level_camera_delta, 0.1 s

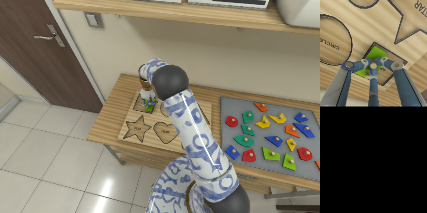R -64 712 515, 0 100 -1, -98 0 21, 8, tips 0 -13 146, 11 6 146, -10 6 146. Base. Camera 1526, 0 82 57, 100 0 0

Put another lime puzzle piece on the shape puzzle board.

R499511500500497500492t500509496i491493494m510495494 B500500500
